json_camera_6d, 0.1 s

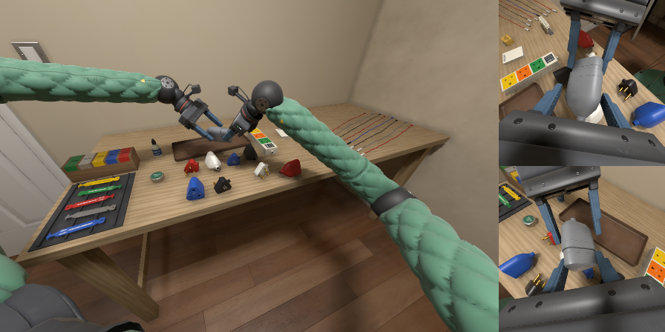R -73 -124 616, -59 31 74, 33 -74 58, 50. L -131 -134 635, 72 59 36, -33 76 -56, 72. Camera 431, 0 -81 -59
{"right": {"position": [-0.073, -0.124, 0.616], "rotation": [-0.735, -0.590, -0.334, 0.335, -0.744, 0.578], "gripper": 0.050}, "left": {"position": [-0.131, -0.134, 0.635], "rotation": [0.605, -0.287, -0.743, -0.334, 0.755, -0.564], "gripper": 0.072}}

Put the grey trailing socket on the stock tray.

{"right": {"position": [-0.073, -0.124, 0.615], "rotation": [-0.733, -0.591, -0.336, 0.335, -0.744, 0.578], "gripper": 0.041}, "left": {"position": [-0.132, -0.133, 0.635], "rotation": [0.604, -0.282, -0.746, -0.334, 0.760, -0.558], "gripper": 0.032}}
